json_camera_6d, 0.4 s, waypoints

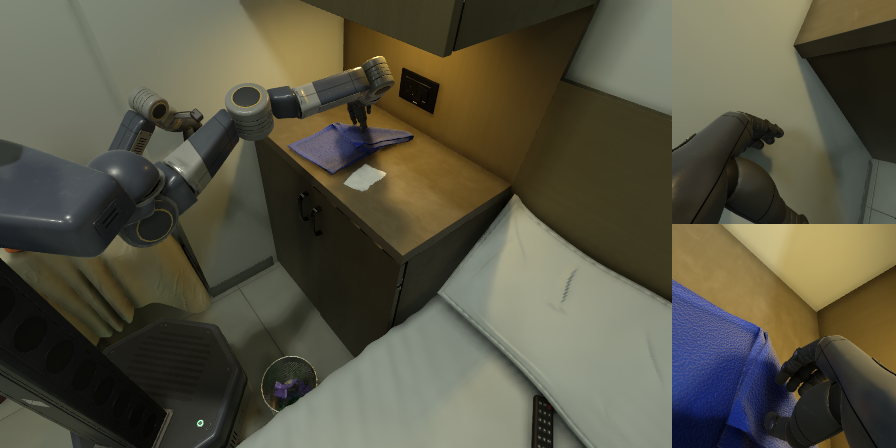R 70 -296 1045, 15 58 80, -36 -72 59, 31, tips 15 24 124, 21 70 125, 4 70 125, -12 71 121, -28 73 109. L -426 -228 1088, 0 70 72, -14 71 -69, 96, tips 15 12 123, 21 -106 124, 4 -106 125, -13 -107 122, -28 -104 102. Camera 1417, 0 -70 -72
{"right": {"position": [0.070, -0.296, 1.045], "rotation": [-0.922, 0.373, -0.103, -0.359, -0.723, 0.591], "gripper": 0.031, "thumb": [0.015, 0.024, 0.124], "index": [0.021, 0.070, 0.125], "middle": [0.004, 0.070, 0.125], "ring": [-0.012, 0.071, 0.121], "little": [-0.028, 0.073, 0.109]}, "left": {"position": [-0.426, -0.228, 1.088], "rotation": [0.990, 0.099, -0.102, -0.142, 0.711, -0.689], "gripper": 0.096, "thumb": [0.015, 0.012, 0.123], "index": [0.021, -0.106, 0.124], "middle": [0.004, -0.106, 0.125], "ring": [-0.013, -0.107, 0.122], "little": [-0.028, -0.104, 0.102]}}

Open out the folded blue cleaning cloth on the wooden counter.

{"right": {"position": [0.070, -0.297, 1.045], "rotation": [-0.888, 0.441, -0.134, -0.433, -0.698, 0.571], "gripper": 0.031, "thumb": [0.015, 0.024, 0.124], "index": [0.020, 0.071, 0.125], "middle": [0.004, 0.070, 0.125], "ring": [-0.012, 0.071, 0.121], "little": [-0.028, 0.072, 0.109]}, "left": {"position": [-0.426, -0.228, 1.088], "rotation": [0.990, 0.102, -0.102, -0.144, 0.708, -0.692], "gripper": 0.096, "thumb": [0.015, 0.012, 0.123], "index": [0.021, -0.106, 0.124], "middle": [0.004, -0.106, 0.125], "ring": [-0.013, -0.107, 0.122], "little": [-0.028, -0.105, 0.101]}}
